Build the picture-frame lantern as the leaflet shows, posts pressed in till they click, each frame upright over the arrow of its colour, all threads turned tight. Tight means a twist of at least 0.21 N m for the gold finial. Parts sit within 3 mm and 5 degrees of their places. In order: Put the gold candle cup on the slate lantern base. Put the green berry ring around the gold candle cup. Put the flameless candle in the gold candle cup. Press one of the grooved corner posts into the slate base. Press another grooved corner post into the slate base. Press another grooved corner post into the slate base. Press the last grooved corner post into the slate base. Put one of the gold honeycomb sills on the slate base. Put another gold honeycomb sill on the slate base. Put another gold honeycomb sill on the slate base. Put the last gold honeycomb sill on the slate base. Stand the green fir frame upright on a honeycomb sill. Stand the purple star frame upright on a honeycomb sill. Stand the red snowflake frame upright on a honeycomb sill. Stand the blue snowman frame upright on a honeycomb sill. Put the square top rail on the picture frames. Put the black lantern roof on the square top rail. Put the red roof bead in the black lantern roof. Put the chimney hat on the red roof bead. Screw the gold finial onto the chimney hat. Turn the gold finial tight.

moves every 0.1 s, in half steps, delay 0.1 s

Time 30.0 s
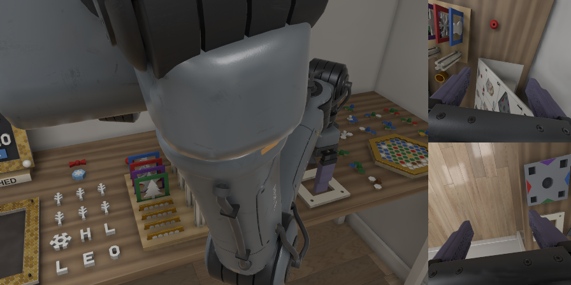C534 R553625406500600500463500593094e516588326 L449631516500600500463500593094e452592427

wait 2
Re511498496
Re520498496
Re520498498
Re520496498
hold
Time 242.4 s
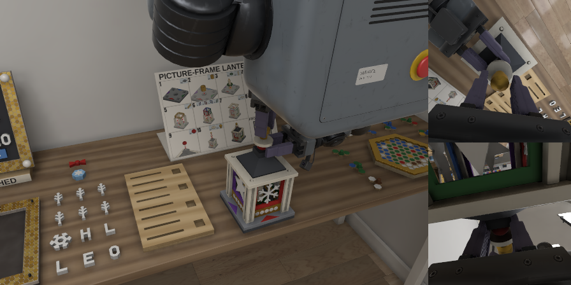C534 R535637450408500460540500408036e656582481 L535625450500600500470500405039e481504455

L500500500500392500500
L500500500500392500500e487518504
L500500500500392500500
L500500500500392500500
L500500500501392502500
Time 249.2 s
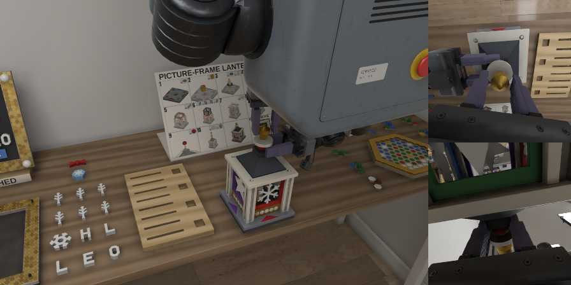C534 R535637449408500460540500408036e656581481 L535625450500600500406500467039e488497453

L498500501500392500500
L500500500500392500500
L499500498500394500500e483520505
L500500500500394500500
L500500500500392500500
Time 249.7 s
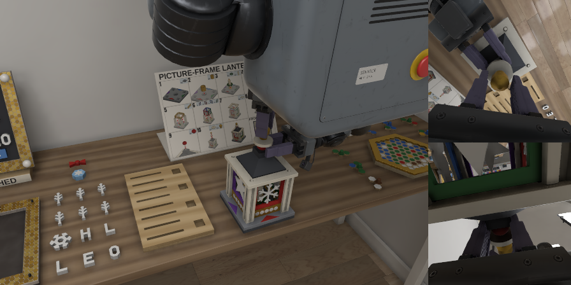C534 R535637449408500460540500408036e656582481 L535625450500600500470500404039e483502454

L500500500500392500500
L500500500500394500500e487520504
L500502500500394500500
L500500500500392500500
L500500500500392500500e487520504
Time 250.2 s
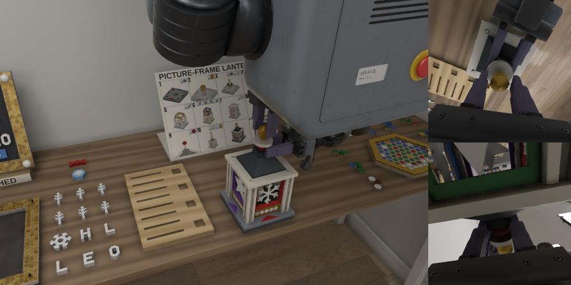C534 R535637449408500460540500408036e656582481 L535625450500600500567500426039e478508456

L500500500500392500500
L500500500500392500500
L500500500500392500500
L500500500500394500500e494520502
L500500500500394500500
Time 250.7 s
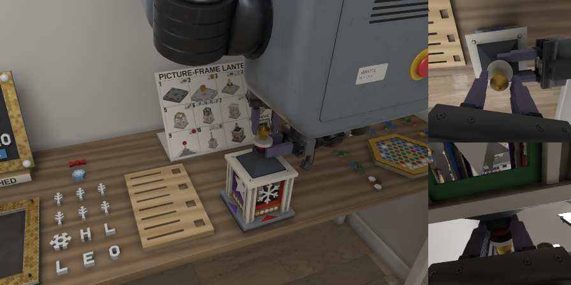C534 R535637449408500460540500408036e656582481 L535625450500600500595500530039e473516457

L500500500500392500500
L500502500498392501500
L500500500498392501500e496518501
L500500500500392500500
L500500500501394502500
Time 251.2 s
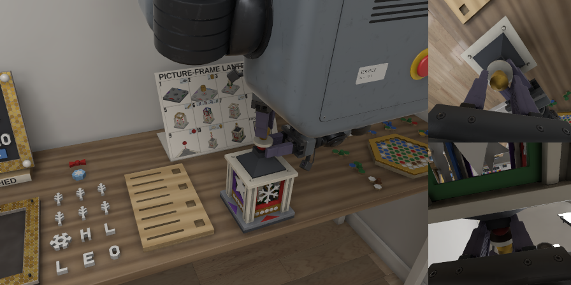C534 R535637449408500460540500408036e656581481 L535625450500600500523500597039e470522457

L501500498500394500500
L500500500500392500500e494516500
L500500500500392500500
L500500500500392500500e500504500
L499500498500402500487e506486500
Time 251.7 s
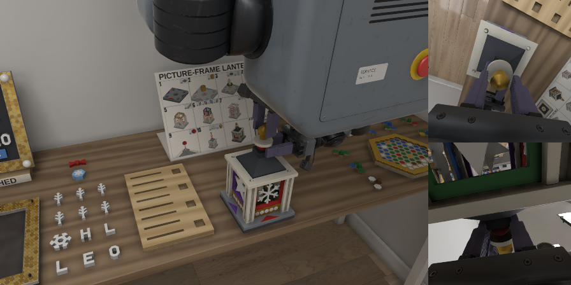C534 R535637449408500460540500408036e656581481 L535625450500600500428500569039e469526457

L500500500500444500500
L500500500500482500500
hold
hold
L500500500500502500495
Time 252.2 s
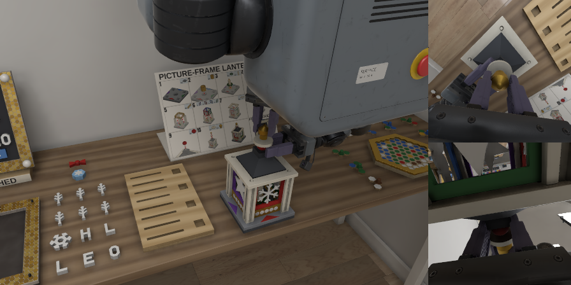C534 R535637449408500460540500408036e656581481 L535625450500600500413500549029e469525457

L500500500500512500500
L500500500500550500500
L500500500500588500500e510480499
L500500500500606500500
L500500500500608500500
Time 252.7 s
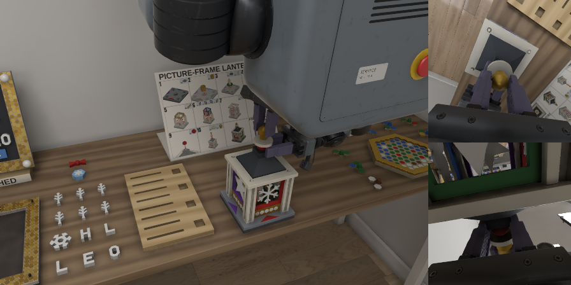C534 R535637449408500460540500408036e656582481 L535625450500600500453500589029e471522457

L500500500500608500500e512476498
L500500500500608500500
L500500500500608500500
L500500500500606500500e514476498
L501500502500608500500
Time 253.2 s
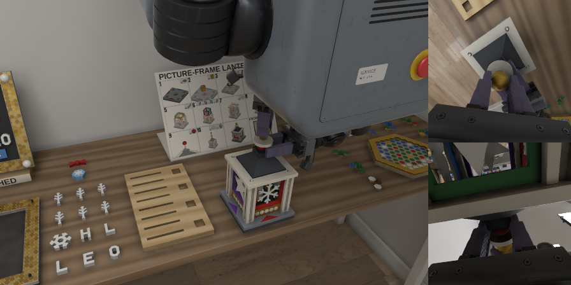C534 R535637449408500460540500408036e656582481 L535625450500600500552500585029e474515457

L501500502500608500500
L500500500500608500500e516476497
L500500500500608500500
L500500500500606500500
L501500502500606500500
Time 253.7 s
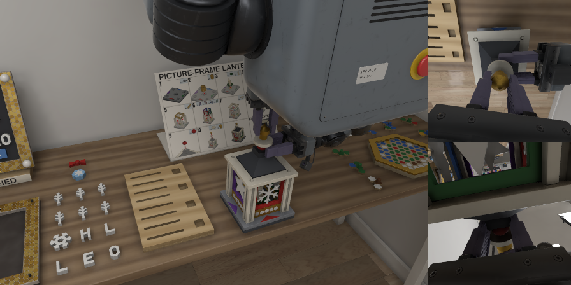C534 R535637449408500461539500408036e656581481 L535625450500600500600500499029e477509456

L501500502500608500500e519474494
L502500501500608500500
L502500499502608499500
L502500499501608498500e519476494
L500500500500608500500
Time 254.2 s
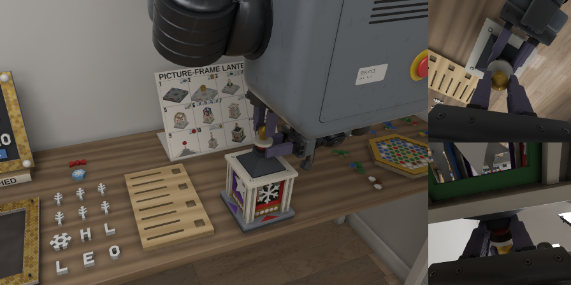C534 R535637449408500460540500408036e656581481 L535625450500600500550500413029e483503455

L501500502500608500500
R500500500 L500500500500608500500
L502500499500606500500e502498499
L502500499500608500500
L500500500500608500500e502498499
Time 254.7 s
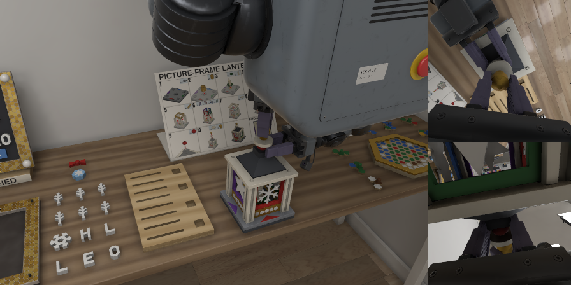C534 R535637449408500460540500408036e656581481 L535625450500600500460500408029e485500454

L500500500500608500500e494506502
L500500500500608500500
L500500500500606500500
L500500500500596500500
L500500500500558500500
